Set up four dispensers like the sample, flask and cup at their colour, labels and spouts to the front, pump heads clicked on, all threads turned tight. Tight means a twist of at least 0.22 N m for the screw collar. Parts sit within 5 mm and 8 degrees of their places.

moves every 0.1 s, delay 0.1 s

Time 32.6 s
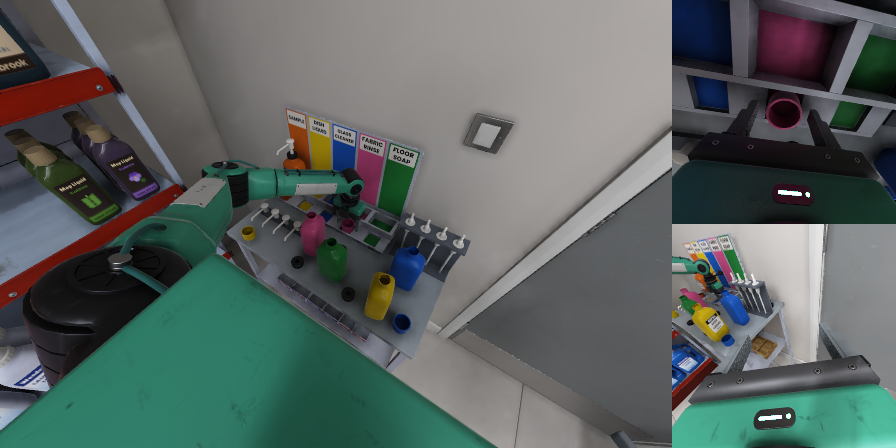C550 R626623247497529596600500503100e599576111 L513677399500600500583500444074e435595359

L481468503
L467477507
L455489509e465486494
L447498510e464488492
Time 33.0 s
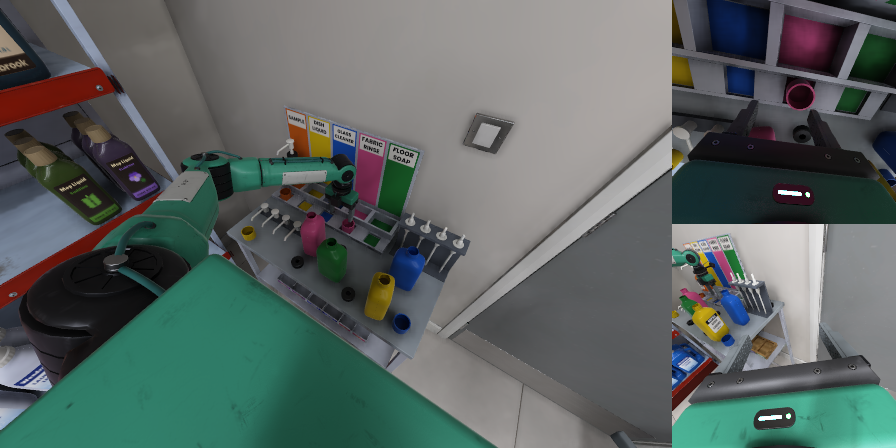C550 R626623247497529596600500503100e599576111 L504666401500600500583500444074e426589359

L445502511e465490490
L446503509
L446502506
L446503501
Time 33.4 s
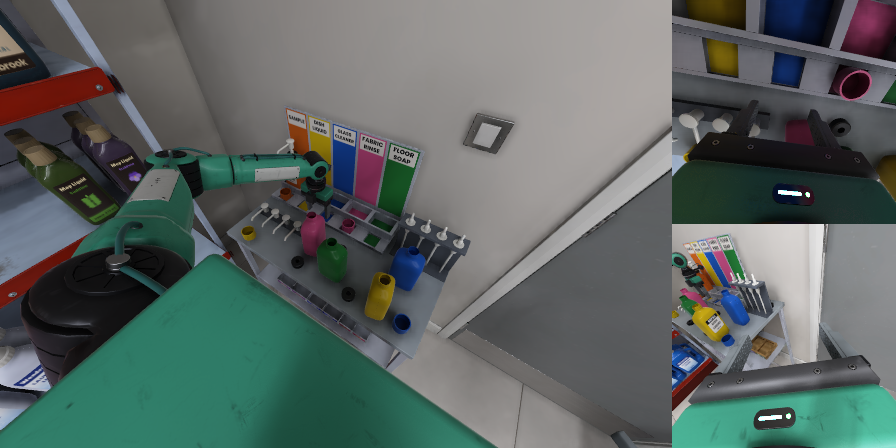C550 R626622247497529596600500503100e599576111 L482667405500600500583500444074e411584355

L445503498
L446503495
L446503492
L446503489
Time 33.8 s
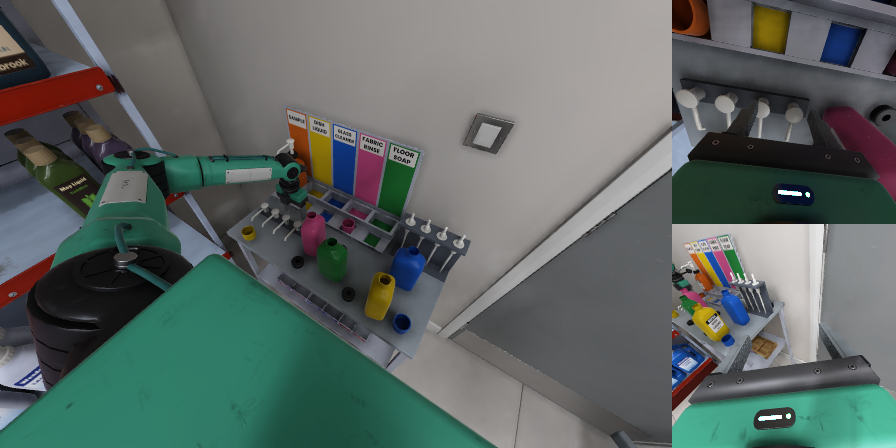C550 R626622247497529596600500503100e600576111 L459668404500600500583500444074e397580348

L447502486
L448503485
L448503483
L449503482
